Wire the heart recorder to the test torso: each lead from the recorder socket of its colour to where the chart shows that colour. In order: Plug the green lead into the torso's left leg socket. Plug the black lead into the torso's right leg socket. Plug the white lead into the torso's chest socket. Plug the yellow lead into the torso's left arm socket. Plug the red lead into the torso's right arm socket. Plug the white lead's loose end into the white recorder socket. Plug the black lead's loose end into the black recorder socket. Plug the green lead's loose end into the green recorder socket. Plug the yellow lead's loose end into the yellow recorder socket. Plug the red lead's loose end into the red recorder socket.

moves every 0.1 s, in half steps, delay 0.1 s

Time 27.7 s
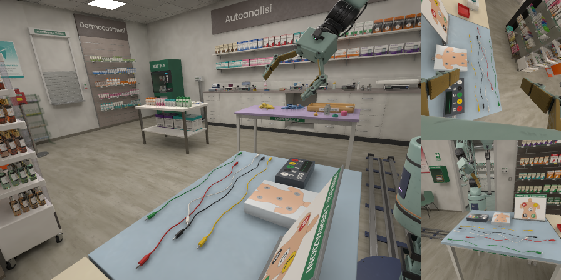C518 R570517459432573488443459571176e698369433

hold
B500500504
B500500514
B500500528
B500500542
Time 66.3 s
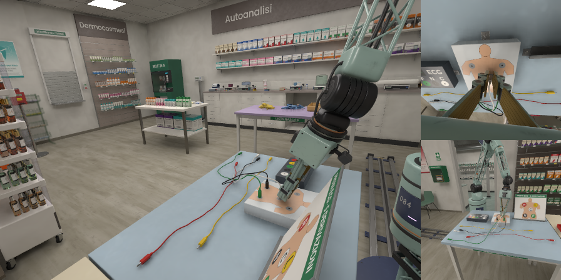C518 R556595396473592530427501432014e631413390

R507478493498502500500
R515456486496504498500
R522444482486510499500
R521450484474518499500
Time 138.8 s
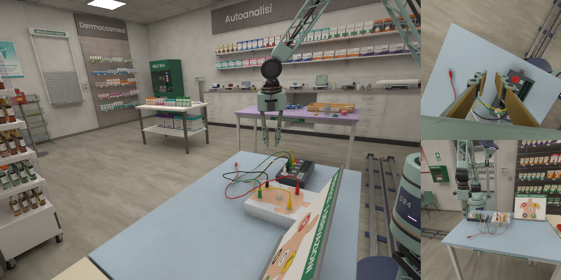C518 R568582487507599511596497471029e636410450

R421504494543492492500
R425508489543490492500
R426510487544490494500
R430514485544490494500
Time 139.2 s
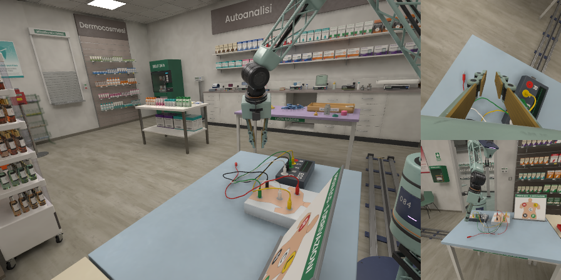C518 R552583486513591538597497476029e620418439

R430518481544492496500
R436522480544492496500
R442524480544490496500
R446526479544488496500
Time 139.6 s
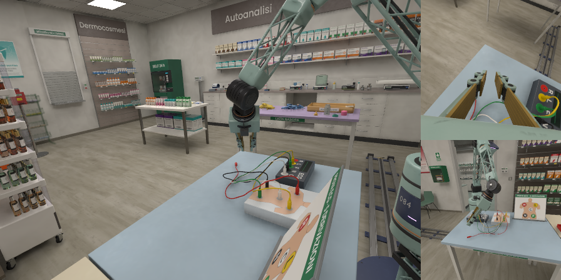C518 R538586483515576563598498480029e603431426

R452530483542488496500
R463528488536488498500
R471528495530490499500
R482524502522492498500
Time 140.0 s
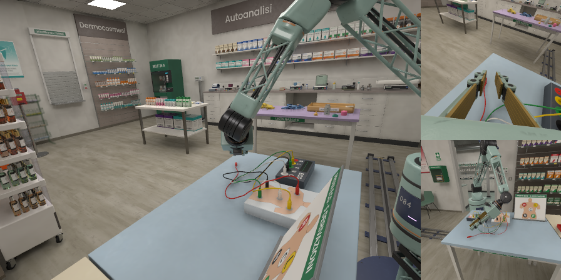C518 R529591480512557582599499486029e588448414

R489524507514494499500
R497518508
R500510504
hold
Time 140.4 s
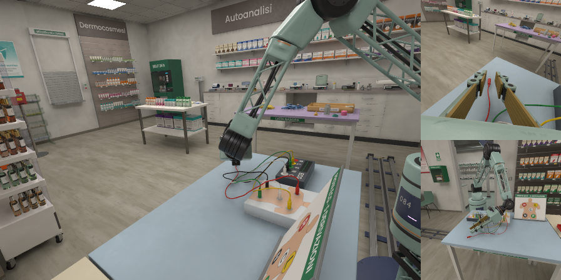C518 R526595481510547588599499489029e582456411

R502502502
R500502500
hold
hold
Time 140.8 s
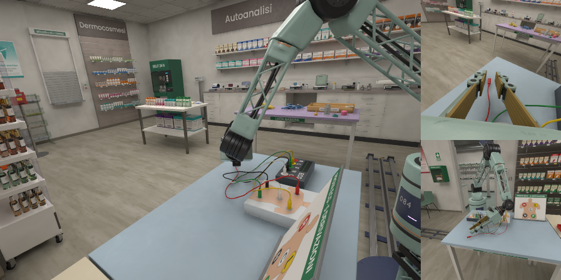C518 R526596482509547588599500490029e581456412

hold
R501510514
R503522526500498500500
R503534528500496500500
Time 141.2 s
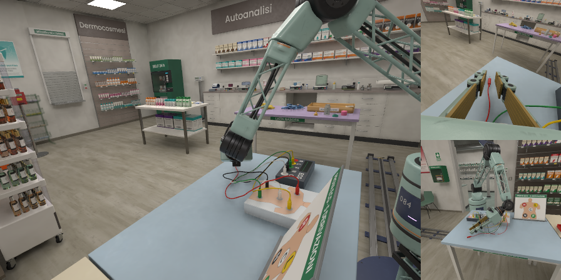C518 R526597483509547588599500490029e581457412

R502534516
R501532508
R500530504
R500522500
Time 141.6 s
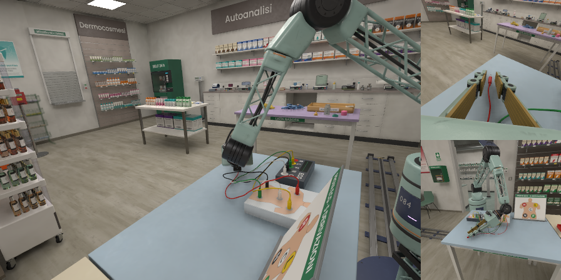C518 R527604486508547588600500491029e578461414

R500514498
R500506500
hold
hold
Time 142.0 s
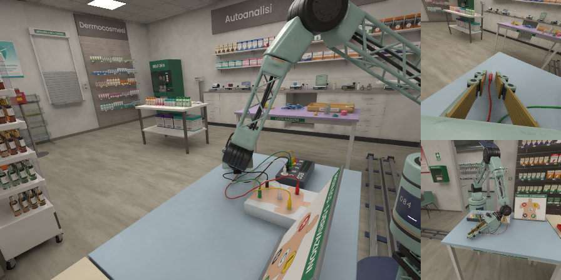C518 R527607486508547588600500491029e577463414

R500500498500498500472
hold
hold
hold
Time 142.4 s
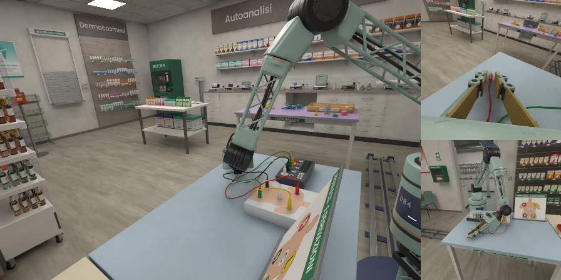C518 R527607486507547588600500492018e577463414

hold
hold
hold
hold
R502480502498502500500
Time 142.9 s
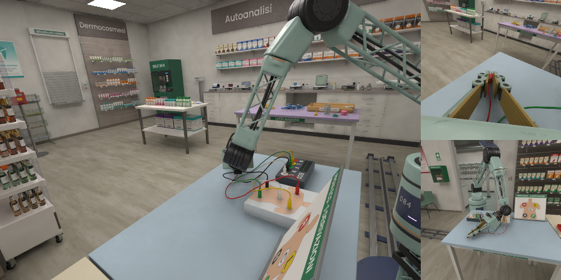C518 R527607486507547588600500492011e577463414

R506460503496502500500
R521446506484506502500
R535450511470508503500
R545460512462512502500
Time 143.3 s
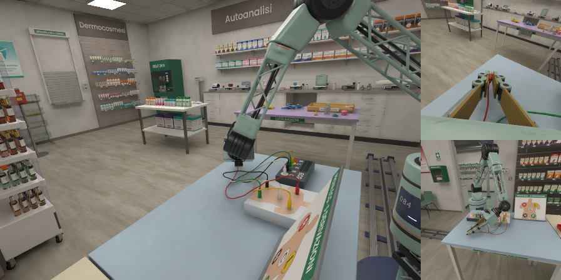C518 R529599487508552585600500490011e581456416

R545470510458512504500
R543476506460510504500
R547474503460510504500
R551474503460508506500
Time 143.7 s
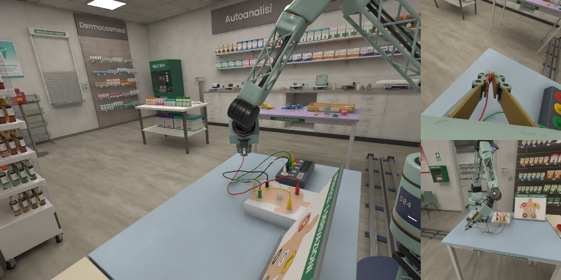C518 R539593488511573568599500484011e596438426

R555474505458508506500
R561476504458508506500
R565478504458508506500
R567478503458510506500
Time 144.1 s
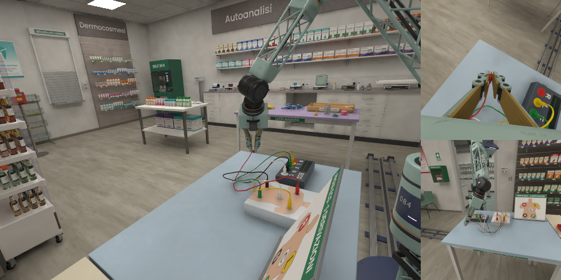C518 R550588489510589545598500479011e613423436

R568476501459510508500
R570478499459508508500
R572480499461508510500
R574482501461510510500
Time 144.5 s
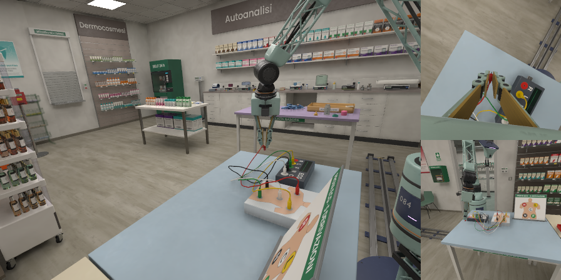C518 R564583489505598520597500474011e631412446

R576482498461510510500
R576484496461510512500
R576488494463510514500
R573492491463508514500
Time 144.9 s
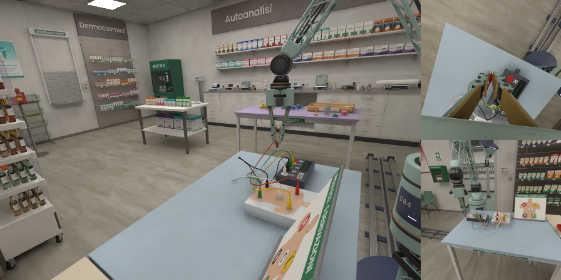C518 R580580488496600495594502467011e647405455

R569494487463508514500
R564500482463510514500
R556508480465512514500
R540518476471510513500
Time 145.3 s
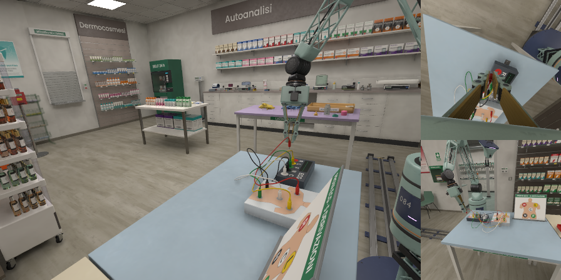C518 R593579485483595472592504460011e659403464

R525526473479508510500
R510528475488504505500
R502522482494502503500
R499514490
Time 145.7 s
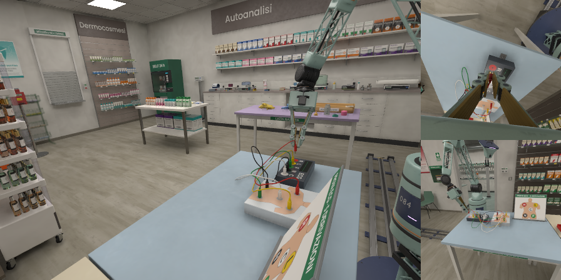C518 R598584480475589461589505455011e660405473

R500508496
hold
hold
R500500500
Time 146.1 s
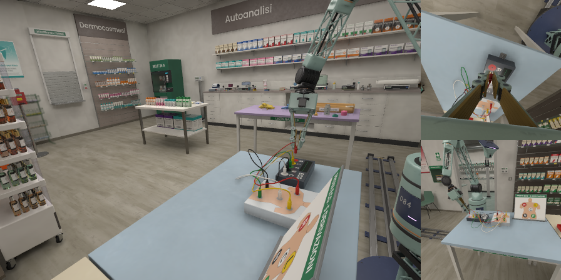C518 R597585479475589461589505455011e659406474

hold
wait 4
R500512500502500498500
R500522500504500496500
R498526500
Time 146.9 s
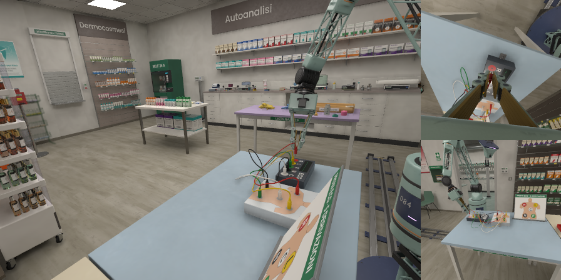C518 R597587479476589462589505455011e658406474

R500520500
R500518500
R500518500
hold
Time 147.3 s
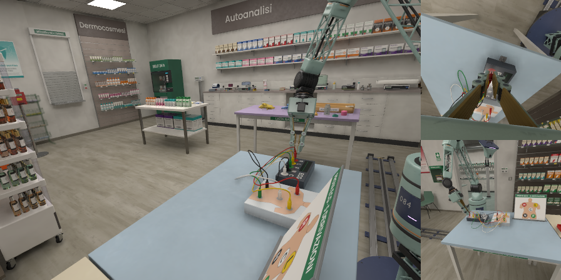C518 R597591479477590462589504455011e655409476

hold
hold
R500510498
R500520500
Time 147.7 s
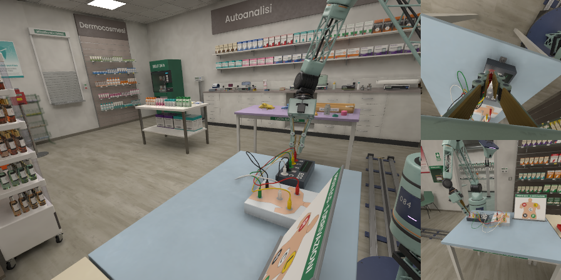C518 R597592479477590462589504455011e654409477

R500526500
R502526500
R500526498
hold
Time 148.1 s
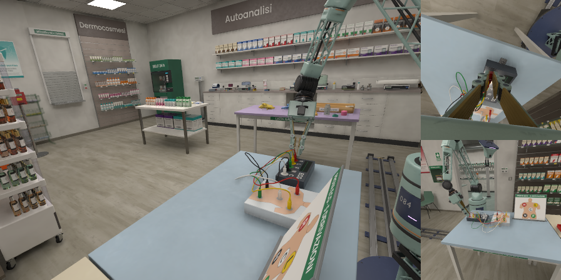C518 R597595479476589461589505455011e652411480

R500518498504500496500
hold
hold
R500508498
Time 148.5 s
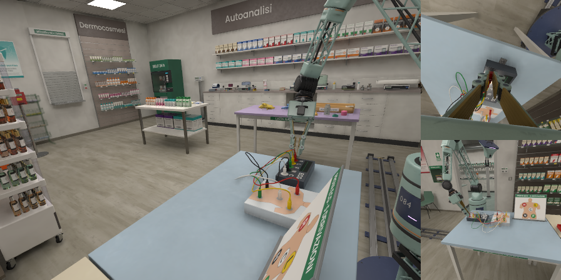C518 R597595479476589461589504455010e652412480

R500500498
R500498498
hold
hold
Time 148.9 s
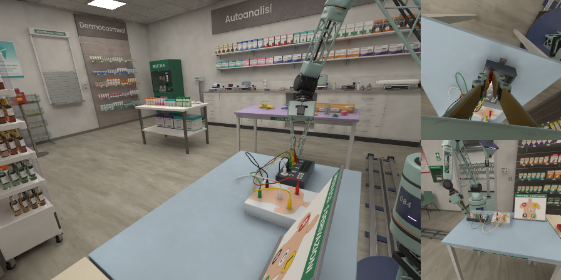C518 R597595479478590463589504455010e652411478

R500498500498500500513
R500500500
hold
hold
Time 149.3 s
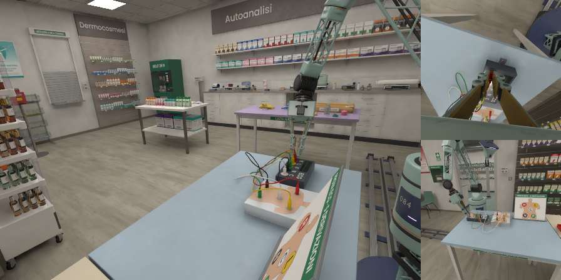C518 R597595479478590462589503455015e652411478

hold
hold
R500498502500500500516
R505480510
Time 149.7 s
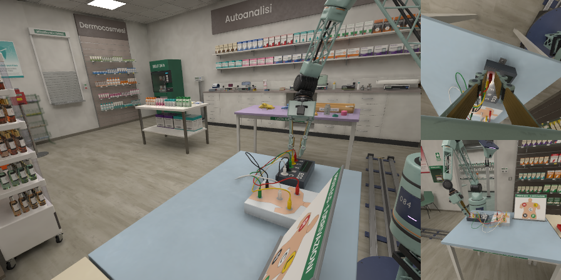C518 R597595479477590462589503455027e652411479

R510458521
R522438540502502502500
R530432555
R529422553502502500500
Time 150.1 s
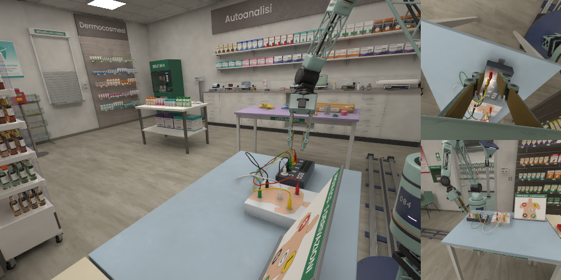C518 R600585485476590463589505454040e659407476

R520414540
R510404515500500498500
R502402500498498498500
R497412490
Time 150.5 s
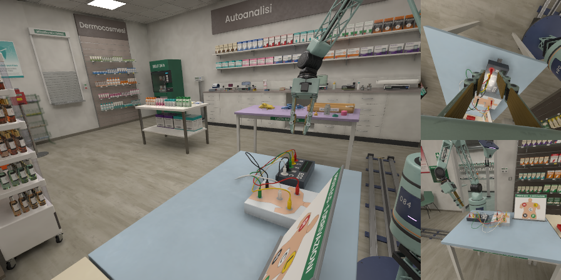C518 R604567492476590464588505453040e672400468

R495428488
R495450490
R497468494496498500500
R498486498
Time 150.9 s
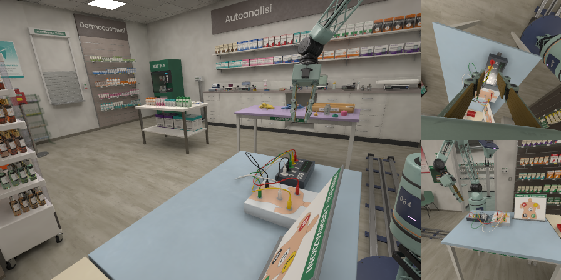C518 R604553490477590464589504454040e680395458

hold
hold
R500500500
hold
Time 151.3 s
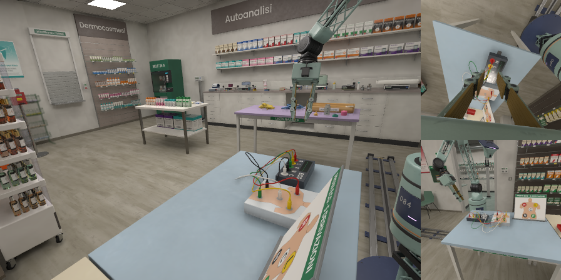C518 R604552490477590462589504455040e680395458

hold
hold
hold
hold
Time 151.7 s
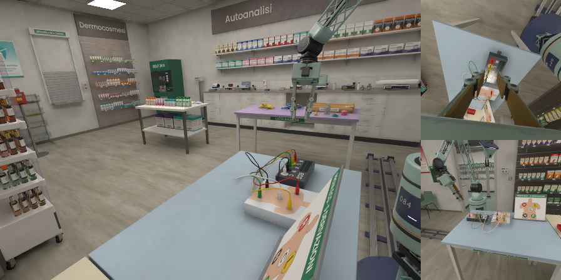C518 R604552490477590462589504455040e680395458

hold
hold
hold
hold
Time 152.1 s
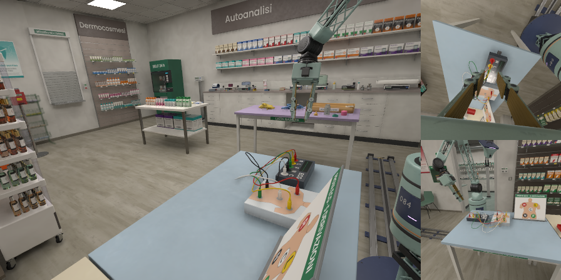C518 R604552489477590462589504455040e680395458

done
